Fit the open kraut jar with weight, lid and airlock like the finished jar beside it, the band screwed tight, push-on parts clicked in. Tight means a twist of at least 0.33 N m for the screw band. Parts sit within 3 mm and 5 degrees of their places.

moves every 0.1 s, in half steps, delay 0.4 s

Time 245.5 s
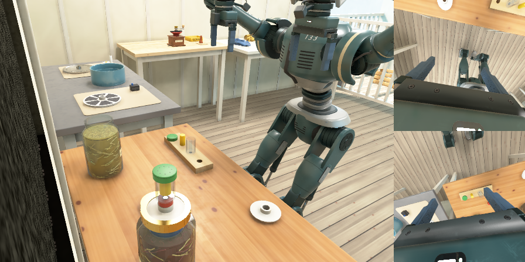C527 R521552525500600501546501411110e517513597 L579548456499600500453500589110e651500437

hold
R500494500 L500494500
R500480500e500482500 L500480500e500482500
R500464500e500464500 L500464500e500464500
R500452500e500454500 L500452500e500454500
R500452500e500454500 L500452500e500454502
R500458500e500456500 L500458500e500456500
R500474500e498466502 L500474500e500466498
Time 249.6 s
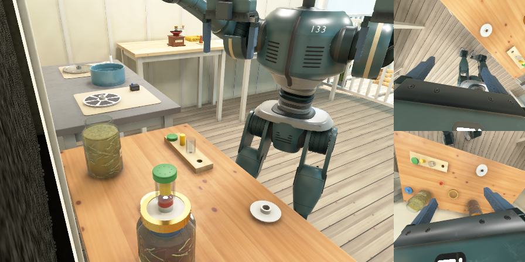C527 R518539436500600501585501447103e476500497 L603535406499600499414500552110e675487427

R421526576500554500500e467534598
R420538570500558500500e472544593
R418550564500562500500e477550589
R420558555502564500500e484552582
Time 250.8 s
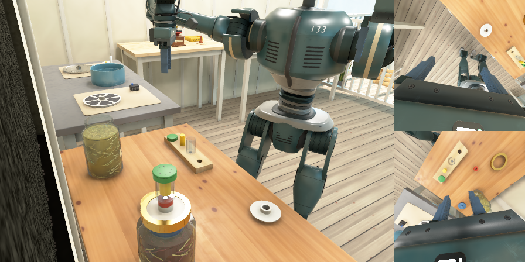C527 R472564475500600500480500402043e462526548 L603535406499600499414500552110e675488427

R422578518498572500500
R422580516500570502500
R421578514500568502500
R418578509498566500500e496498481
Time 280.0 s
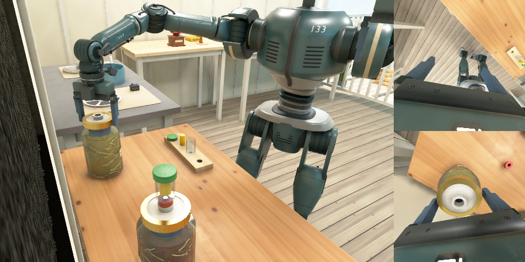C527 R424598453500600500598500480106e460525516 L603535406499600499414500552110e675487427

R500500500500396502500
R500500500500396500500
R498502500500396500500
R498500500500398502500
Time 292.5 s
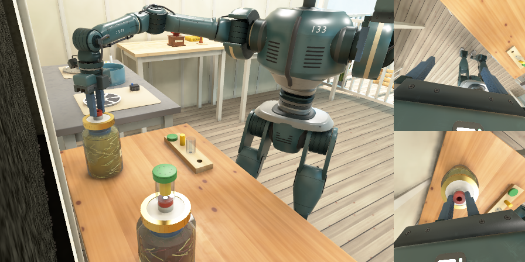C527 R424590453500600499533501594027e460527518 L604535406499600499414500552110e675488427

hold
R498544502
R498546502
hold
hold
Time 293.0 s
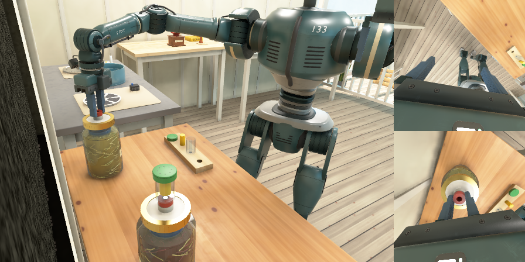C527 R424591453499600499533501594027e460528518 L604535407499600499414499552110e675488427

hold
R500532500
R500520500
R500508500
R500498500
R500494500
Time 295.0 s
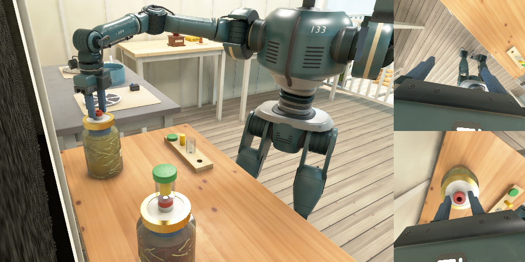C527 R424591453500600500533500594041e460528519 L603535406499600499414500552110e675488427

R547452516
R576466526
R596486533
R605510537
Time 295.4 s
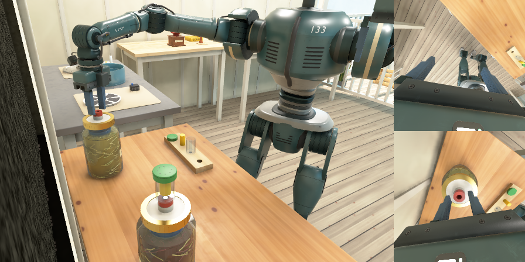C527 R425586454500600500533500594049e460525521 L603535406499600499414500552110e675488427

R605526537
R602540534
R600550534
R596558533
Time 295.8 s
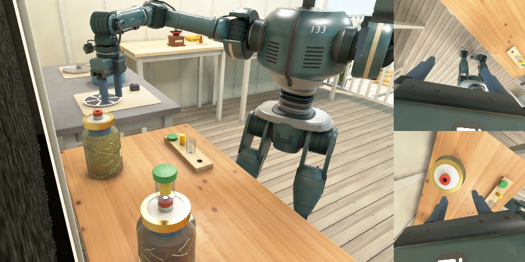C527 R444581460499600500533501594058e460525533 L603535406499600499414500552110e675488427

R593562532e502514516
R593566530e500508510
R591564530
R587568531
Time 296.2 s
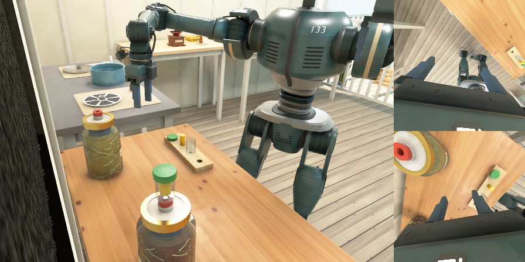C527 R463589466499600500533500594058e460529542 L603535406499600499414500552110e675488427

R584574528
R569574523
R551568517e496528472
R527544508e495524489
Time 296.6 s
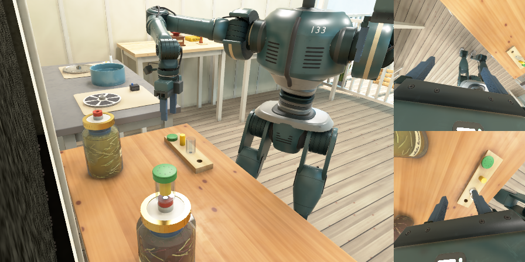C527 R482602473499600500533500594058e460531542 L603535406499600499414500552110e675488427

R509520504500500498500
R500502500
hold
hold
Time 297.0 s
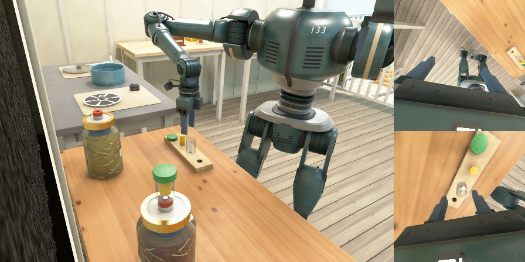C527 R495617477500600500533500594058e459536537 L603535406499600499414500552110e675488427

hold
R502518500
R504536499
R502546500
R500544500
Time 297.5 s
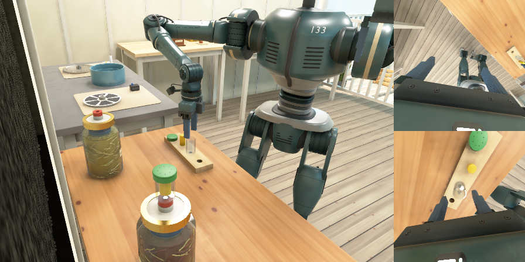C527 R495618477500600500533500594058e459537537 L603535406499600499414500552110e675488427

R500542502e500524492
R500538500e501526494
R500524500e501514494
Re500500498
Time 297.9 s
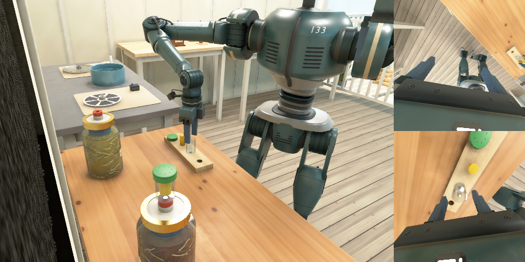C527 R496626477500600500533500594058e459539534 L603535406499600499414500552110e675488427

hold
R500500500500500500470
hold
hold
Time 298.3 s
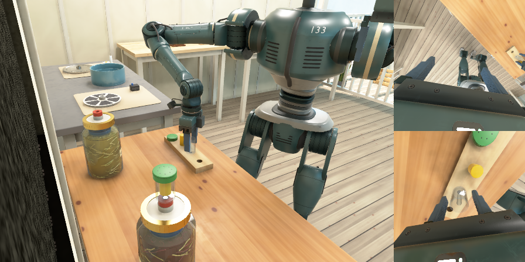C527 R496631477500600500533500594058e459543533 L603535406499600499414500552110e675488427

hold
hold
hold
hold
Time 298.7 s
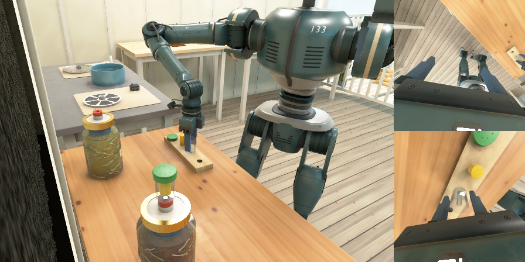C527 R496631477500600500533500594038e459543533 L603535406499600499414500552110e675488427

R500498500500500500490
hold
hold
hold
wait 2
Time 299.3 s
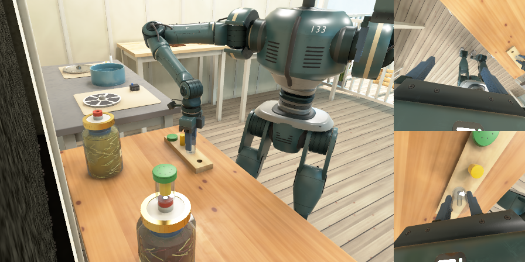C527 R496631477500600500533500594035e459543533 L603535406499600499414500552110e675487427

R500478500
R498452498
R484432493
R467424489
R449420483
R438418479
R431418477
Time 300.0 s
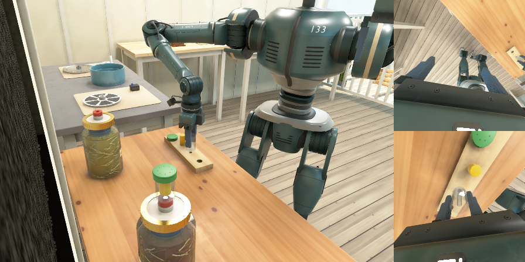C527 R495625477500600500533500594035e459540536 L603535406499600499414500552110e675487427

R429420477
R427420476
R427420476
R427422476e500476484
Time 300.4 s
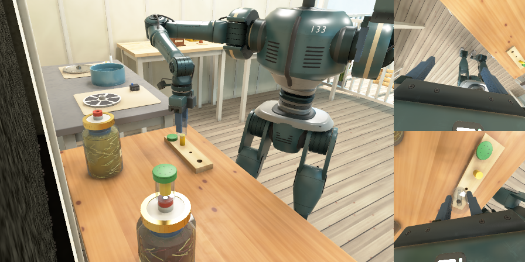C527 R484608473501600500533500594035e460535543 L603535406499600499414500552110e675487427

R424424474500500502500e499474480
R422426473e500472471
R418430472
R413442471
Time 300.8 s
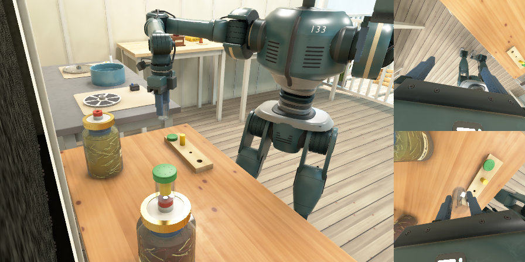C527 R469591468501600500533500594035e460531542 L603535406499600499414500552110e675488427

R407454468
R402480465
R400502466
R411520469
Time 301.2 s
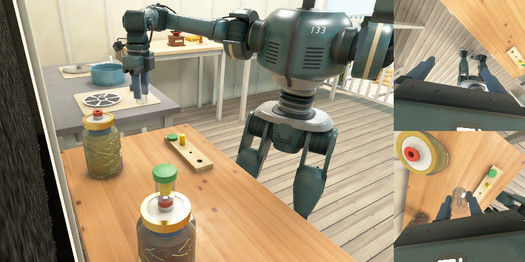C527 R450574462501600500533500594035e460526535 L603535406499600499414500552110e675488427

R429526475
R460520487
R485508495
hold
